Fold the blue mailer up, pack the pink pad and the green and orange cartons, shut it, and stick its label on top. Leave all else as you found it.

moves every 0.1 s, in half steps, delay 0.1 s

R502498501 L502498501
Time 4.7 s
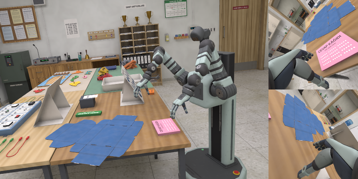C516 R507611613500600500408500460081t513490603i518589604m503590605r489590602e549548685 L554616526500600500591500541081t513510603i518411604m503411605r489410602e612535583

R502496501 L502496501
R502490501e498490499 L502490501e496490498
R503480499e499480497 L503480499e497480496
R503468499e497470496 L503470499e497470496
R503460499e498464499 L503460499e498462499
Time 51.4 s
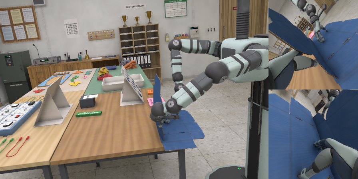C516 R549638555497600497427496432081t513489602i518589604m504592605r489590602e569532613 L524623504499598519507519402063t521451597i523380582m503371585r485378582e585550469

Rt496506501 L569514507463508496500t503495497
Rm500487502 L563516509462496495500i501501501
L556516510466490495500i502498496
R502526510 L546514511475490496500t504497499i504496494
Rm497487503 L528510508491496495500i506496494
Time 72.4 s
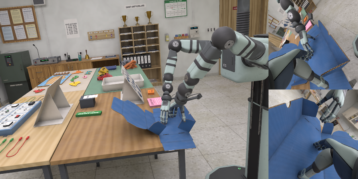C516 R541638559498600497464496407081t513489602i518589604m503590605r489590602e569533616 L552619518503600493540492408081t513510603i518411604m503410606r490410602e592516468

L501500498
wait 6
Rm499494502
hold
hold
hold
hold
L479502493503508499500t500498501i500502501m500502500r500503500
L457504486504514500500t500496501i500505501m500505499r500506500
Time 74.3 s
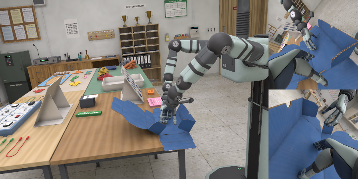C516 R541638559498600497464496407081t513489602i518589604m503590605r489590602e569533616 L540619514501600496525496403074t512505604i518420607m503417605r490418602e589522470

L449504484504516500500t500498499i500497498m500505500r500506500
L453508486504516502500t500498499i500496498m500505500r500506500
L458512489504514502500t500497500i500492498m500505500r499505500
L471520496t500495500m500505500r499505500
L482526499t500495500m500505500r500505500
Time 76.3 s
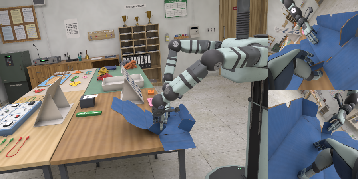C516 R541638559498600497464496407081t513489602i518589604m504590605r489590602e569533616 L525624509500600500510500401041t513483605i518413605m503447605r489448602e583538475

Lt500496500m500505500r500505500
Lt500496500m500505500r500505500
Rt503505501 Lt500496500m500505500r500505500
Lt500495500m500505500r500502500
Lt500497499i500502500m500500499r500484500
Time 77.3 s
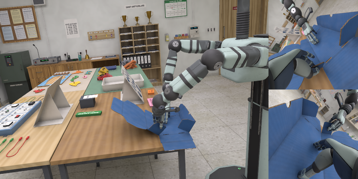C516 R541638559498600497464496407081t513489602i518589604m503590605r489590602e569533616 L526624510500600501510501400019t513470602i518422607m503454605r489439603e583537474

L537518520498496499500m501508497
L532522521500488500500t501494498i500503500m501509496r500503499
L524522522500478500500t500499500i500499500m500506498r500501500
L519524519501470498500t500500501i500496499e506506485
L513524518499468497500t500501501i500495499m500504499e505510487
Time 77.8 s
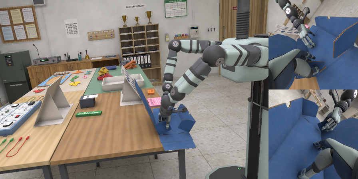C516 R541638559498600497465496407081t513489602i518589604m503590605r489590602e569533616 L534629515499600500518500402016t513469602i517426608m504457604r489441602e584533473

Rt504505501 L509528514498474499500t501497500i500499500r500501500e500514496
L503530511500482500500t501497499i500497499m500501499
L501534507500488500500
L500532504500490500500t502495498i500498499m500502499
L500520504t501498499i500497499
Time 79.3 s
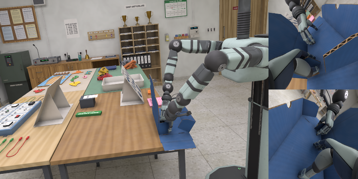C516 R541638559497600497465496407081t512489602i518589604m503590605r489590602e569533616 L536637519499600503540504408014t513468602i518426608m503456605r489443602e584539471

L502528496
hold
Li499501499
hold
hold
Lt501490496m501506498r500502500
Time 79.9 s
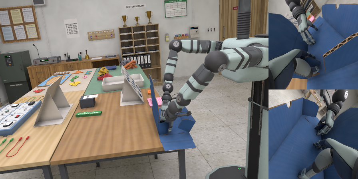C516 R541638559498600497464496407081t512489602i518589604m503590605r489590602e569533616 L536637519498600504539504408014t513467602i518426607m503457604r489443602e584539471

hold
hold
Rm501493502
Li499502500r500499500
Rm501492502
hold
Rm500492501
Lt501489496m500507498r500501500
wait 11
Rm500491501
hold
hold
hold
hold
hold
Rm500492502
hold
hold
hold
Rm500493501
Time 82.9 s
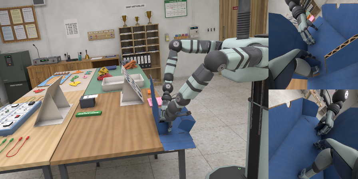C516 R541638559497600497464496407081t513489602i518589604m503589605r489590602e569533616 L536637520498600503539504408013t514468602i518427607m504457605r489445602e584539471

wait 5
Rm500493502
hold
hold
hold
Lt502482492i499506500m500508496
Lt503476488i499511500m500510495r500501500
Rm500494501 L506530494t503476487i499512500m500511495
Lt503476487m501512495r501504499
Li499511499
Lr500502500
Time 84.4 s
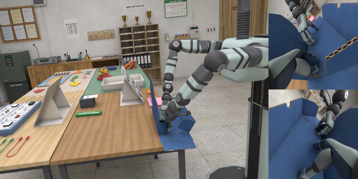C516 R541638559498600497464496407081t513489602i518589604m504589605r489590602e569533616 L535637520498600504539504408010t514465602i519429607m505456605r489446602e584539471

Lr500499501
Lr500497501
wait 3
Lr500501499
hold
hold
Lr500502500
hold
hold
Lr500498500
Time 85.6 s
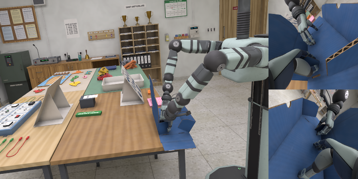C516 R541638559498600497464496407081t513490602i518589604m504590605r489590602e569533616 L535637520498600503539504408009t513464602i517430606m502456605r490448601e584539472

R500492500
R510470503
R515442501495506502500t500500501m500498500 Lr500502500
R523418499491514504500t497497501m500504499
R522402493486522509500m500505499
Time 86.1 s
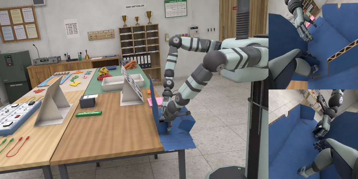C516 R544630560498600495462495408081t516493603i518589604m503584606r489590602e570527618 L535637521498600503539504408008t513464602i518431606m502457605r490447601e584539471

R524398488484528509500t498498500m500504499 Lr500499500
R524398485484530509500t499499500 L508528486r500497501
R521398482483532511500m500501500 L508530486
R513398475483530511500 Lr500499500
R498404461484524512500
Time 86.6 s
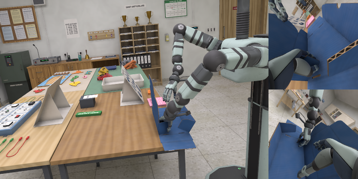C516 R550602556485597482440477423081t513490603i518589604m503589605r489590602e580508626 L535637521498600503539504408008t513464602i518431606m502457605r490445602e584539471

R482412445487518511500e528450469
R468422433488512510500 Lr500502499
R455430431488508510500
R444442436491506509500
R433458451494506508500
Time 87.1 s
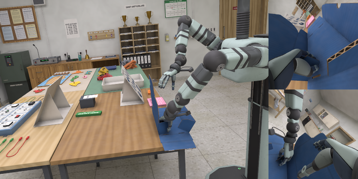C516 R542581541473593474434462435081t513490603i518589604m503589605r489590602e586496618 L535637521498600503539504408008t513464602i518431606m502457605r489447601e584539472

R423486470
R418508488
R420520498
R424524498
R431528497
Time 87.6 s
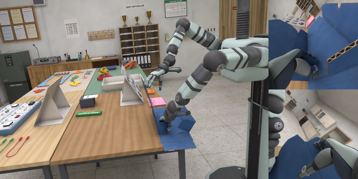C516 R522579536471591472434460437081t513490603i518589604m503589605r490590602e582500612 L535637521498600503539503408008t513464601i518431606m502456605r489447601e584539472

R445526498
R469516499
R503504506
R548494521502498496500r499500500
R580490536505498496500r498500500
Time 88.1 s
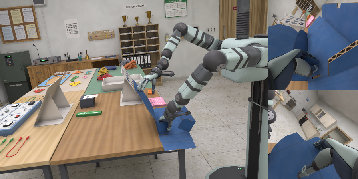C516 R515582537471591472434460437081t513490603i518589604m503589605r490590602e578507610 L535637521498600503539503408008t514464601i518431606m502456605r489447601e584539472

R594490544506496494500
R589496550506496494500e535464553
R576508561506494492500e530480563
R558522574506494492500r501500500e523496571
R539534584506494492500e518512576
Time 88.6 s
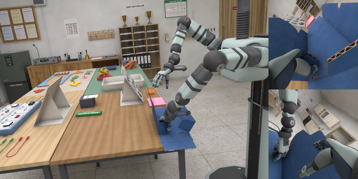C516 R537582551476594476435466432081t513490603i518589604m503589605r488590602e586497623 L535637521498600503539504408008t514464601i518431606m502456605r489447601e584539472

R524542590506492494500
R519546592507492495500
R519548592507492495500
R518548589506492494500
R514550589505492496500
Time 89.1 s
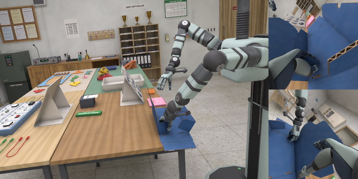C516 R544593575482596479438473426081t513490603i518589604m503589605r489590602e592503643 L535637521498600503539504408008t514464602i518431606m502456605r489447601e584539472

R506556587505492496500
R501564582505492496500
R496570580505490496500
R491572577505490498500
R490572574504490497500
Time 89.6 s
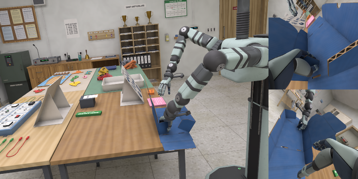C516 R545609598487597481444477421081t513490603i518589604m503589605r489590602e595514657 L535637521498600503539504408008t514464602i518431606m502456605r489447601e584539471

R492562562504492497500
R495534534503494499500
hold
R499498497500500500500
hold
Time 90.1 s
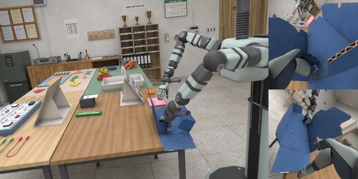C516 R544619609489598482448479417081t513490603i518589604m503589605r489590602e594522660 L535637521498600503539504408008t514464602i518431606m502456605r489447601e584539471

R483506498500500500500
R445520500499496502500
R412532503497494501500
R398538504497494501500
R405538495499494502500
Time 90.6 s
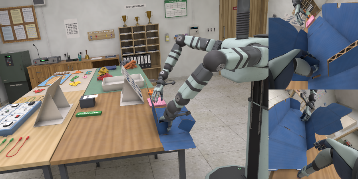C516 R531624610489598481450478416081t513490603i518589604m503589605r489590602e588528656 L535637521498600503539504408008t514464602i518431606m502456605r489447601e584539472

R429536467503496499500
R460530444508498498500
R499522438509498496500
R535512451510500494500
R564504473512500495500e504464500
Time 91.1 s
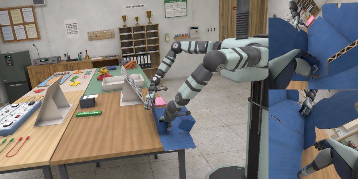C516 R521632600492599485453483414081t513490603i518589604m503589605r489590602e578538644 L535637521498600503539504408008t514464602i518432606m502456605r489447601e584539471

R575498483515500492500e510454503
R569494480523500487500
R556488467529500484500
R544486451528498486500
R535488435523498487500
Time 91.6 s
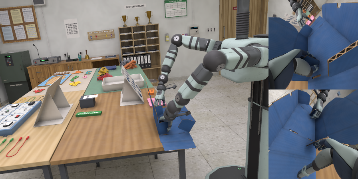C516 R538631594502600503451504413081t513490603i517589604m503589605r489590602e578525640 L535637521498600503539504408008t514464602i518432606m502456605r489447601e584539471

R520494425514500491500
R504498420506500497500
R487500423
R478500439
R485500465m500501500
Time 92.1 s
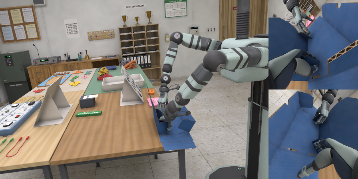C516 R540630576507599512452514413081t513490603i518589604m503589605r490589602e573521623 L535637521498600503539504408008t514464602i518432606m502456605r489447601e584539471

R508496489500498500500
R552486496500496500500
R575480513500494500500e517470532
R554486552499494502500e522480560
R523494587496494503500e526490578
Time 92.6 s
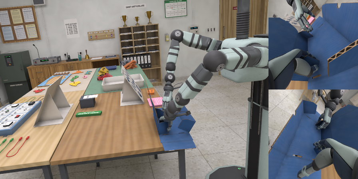C516 R550627575506599512455514412081t513490603i518589604m503590606r490590602e574517623 L535637521498600503539504408008t514464602i518431606m502456605r489447601e584539472

R507498606496496500500e532494581
R505498605496496500500e535498578
R510500603497496501500e539502575
R528502592499494502500
R557508567500488500500
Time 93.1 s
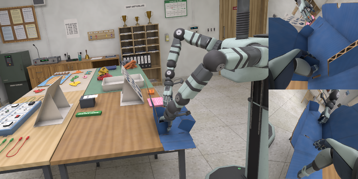C516 R553626602504600508458509410081t513490603i518589604m503590606r490590602e583516643 L535637521498600503539504408008t514464602i518432606m502456605r489447601e584539471

R585514541504486497500
R599516523505484498500
R603516515505484498500
R603516512505484498500
R590514498504486497500e511510517
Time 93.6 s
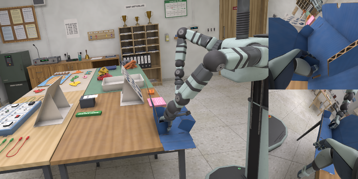C516 R576630612503599511471512405081t513490603i518589604m503590606r490590602e591515653 L535637521498600503539504408008t514464602i518432606m502456605r489447601e584539472

R554510468504490497500e490516497
R520508441e469518474
R500506428e456516458
R482504440
R456500481500498500500
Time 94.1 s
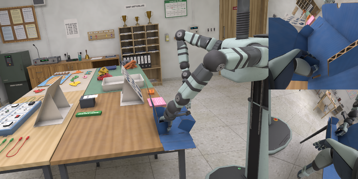C516 R586632601503599514477514404081t513490603i518589604m503590606r490590602e587519650 L535637521498600503539504408008t514464602i518432606m502456605r489447601e584539472

R434496508
R425490509498496499500
R421484494498494499500
R424482482500494500500
R429482467500492500500
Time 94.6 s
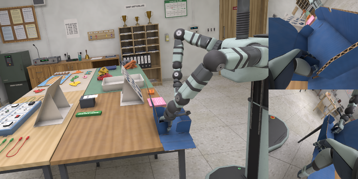C516 R568630601503599513480514403081t513490603i518589604m503590606r490590602e584516644 L535637521498600503539504408008t514464602i518432606m502456605r489447601e584539472

R442484451500488500500
R455490435500484500500
R474498425500482500500
R492506421500484500500
R512516427m500501499
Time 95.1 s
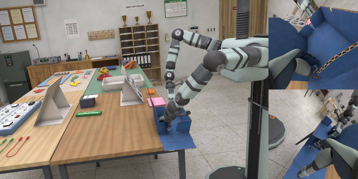C516 R557628586501599514493514401081t513490603i518588605m503589606r490590602e578516632 L535637521498600503539504408008t514464602i518432606m502456605r489447601e584539472

R520520442
R514512469i500502499
R496506503i500502499
R469508540i500502499
R458512570495504502500
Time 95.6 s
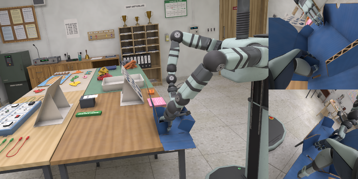C516 R558631578501599514495514401081t513490603i517589604m503590605r490590602e574519624 L535637521498600503539504408008t514464602i518432606m502456605r489447601e584539472

R475508589486510501500e523522587
R500502598480516503500
R516500593477520506500i500499501
R525500579477522506500
R531504564476522507500
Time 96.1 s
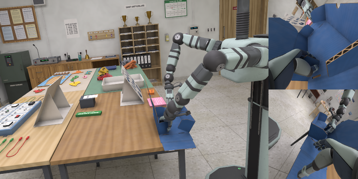C516 R556632601499600498483498402081t513490603i518590604m503590605r490590602e582523645 L535637521498600503539504408008t514464602i518432606m502456605r489447601e584539471

R527502546478518507500
R515502522489510503500
R504500505497504501500
hold
hold
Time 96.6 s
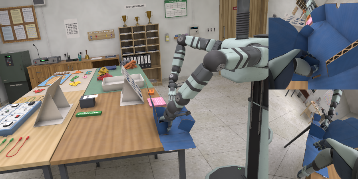C516 R560632609494599486472485405081t513490603i517589604m503590605r490590602e592528660 L535637521498600503539504408008t514464602i518432606m502456605r489447601e584539471

hold
hold
R496500495
hold
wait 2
R516502517491508504500
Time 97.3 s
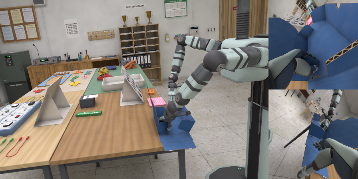C516 R560632609494599486472485405081t513490603i517589604m503590605r490590602e592528660 L535637521498600503539504408008t514464602i518432606m502456605r489447601e584539471

R531504539480518507500
R538504552476524507500
R536504551475524509500
R535504548475522509500
R533504545477520508500
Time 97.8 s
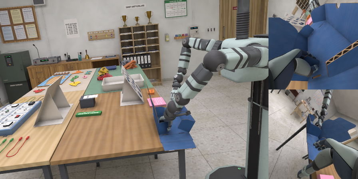C516 R566633618485595472460468414081t513490603i517589604m503590605r490590602e606535671 L535637521498600503539503408008t514464602i518432606m502456605r489447601e584539471

R522502527486514504500
hold
R499500497
hold
R500502496500500500500
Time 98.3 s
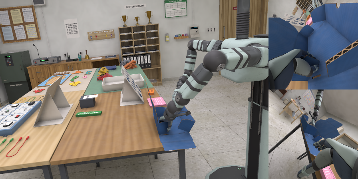C516 R571634624479591464453458422081t513490603i517589604m503590605r490590602e615540677 L535637521498600503539504408008t514464602i518432606m502456605r489447601e584539471

R501510489494500503500
R501518485490500506500
R504522484489502508500
R504522484489502508500
R504524484489502508500
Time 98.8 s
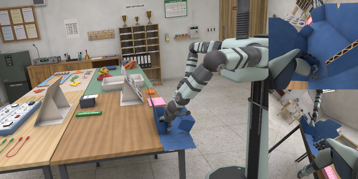C516 R571637622475587458455451425081t513490603i517589604m503590605r490590602e618547678 L535637521498600503539504408008t514464602i518432606m502456605r489447601e584539471

R504526480489502508500
R505532473485502510500
R507538470480502512500
R508544468477502513500
R509550462476502515500
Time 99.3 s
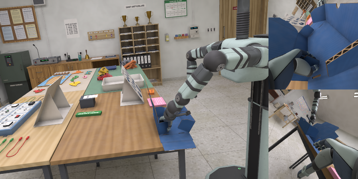C516 R572644616467579448459438433081t513490603i517589604m503590605r490590602e610562672 L535637521498600503539504408008t514464602i518432606m502456605r489447601e584539471

R510556456473504517500
R499548452476504515500e531616442
R480534448484502509500e530582453
R459516453493502505500e512542470
R450502457e496510486
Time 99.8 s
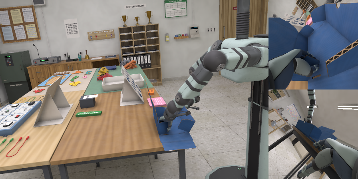C516 R571655605457561434467421448081t513490603i517589604m503590605r490590602e613590658 L535637521498600503539504408008t514464602i518432606m502456605r489447601e584539471

R461476475504502497500e482468517
R480452491509500496500e476432544
R485442503517502489500
R483444502527504483500m499500500
R482444495532506479500m499501500
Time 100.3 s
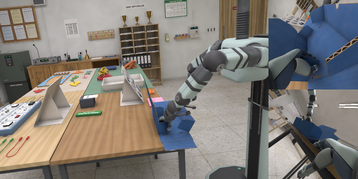C516 R563649600458566437464425445081t513490603i517589604m504589605r490590602e609580664 L535637521498600503539504408007t514464601i517431606m502456605r489447601e584539472

R484440487530510478500
R491456486522508485500
R498478492m499503500
hold
hold
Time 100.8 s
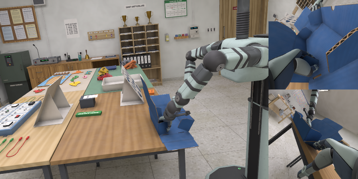C516 R560638599465582455451443434081t513490603i517589604m503589606r490590602e610560673 L534637521498600503540504408007t514463601i516431606m502456605r489447601e584539472

R490472481509498491500
R483446464517500484500m500501499
R492434448518508487500
R503436443515516490500i501503499m501500499
R508430452508518493500i501505499m500499500
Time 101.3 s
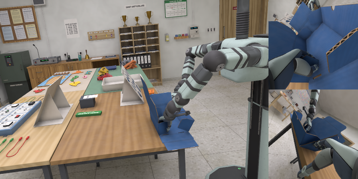C516 R558630594471588463445453431081t513489603i517586605m503591605r490590602e611554674 L534637521498600503540504408007t514463601i516432606m502456605r489447601e584539471

R506428467505514496500m500499500
R506454480i502505498
R503482490
R500498496500500500500i503505498
Ri503506498
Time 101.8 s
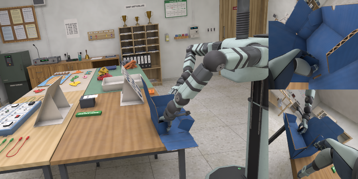C516 R560617587471591470437458435081t513489603i517586605m503590605r490590602e612550675 L534637520498600503540504408007t514463601i516432606m502456605r489447601e584539471

hold
Ri502507497
hold
R498500495499500502500
R502506488493504510500
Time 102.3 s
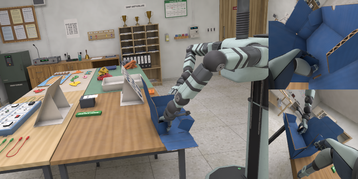C516 R560617587471591470437458435081t513489603i518589604m503590605r490590602e612550675 L534637520498600503540504408007t514463601i516432606m502456605r489447601e584539471

R506514480482510520500
R508520477478516524500e472564476
R509520475479516527500e469580465
R510518469479516527500i503505498e466588454
R510514460479516527500e471598444
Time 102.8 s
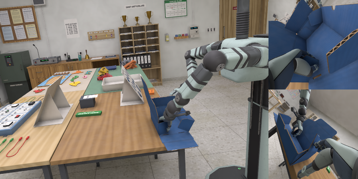C516 R560619583453579461439439449081t513489603i517589604m503590605r490590602e607562671 L534637520498600503540504408007t514463601i516432606m502456605r489447601e584539471

R508506447483514523500e480596439
R505498439490510515500i504503499e492582443
R489494449503504499500i504501500e487532470
R471494469515500481500e471476491
R462494482522498471500i502498501
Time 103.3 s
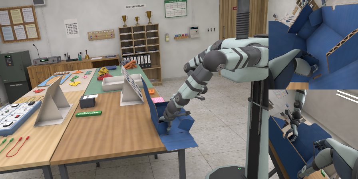C516 R560619571438567458444426463081t513490603i519594602m503590605r490590602e602581658 L535637520498600503540504408007t514463601i516432606m502456605r489447601e584539471

R463496485524496468500i500497501
R467498485524496468500i500496501
R468498487523498469500i499496501
R476500494516500479500i499496501
R489500499507500490500t499502501i499497502
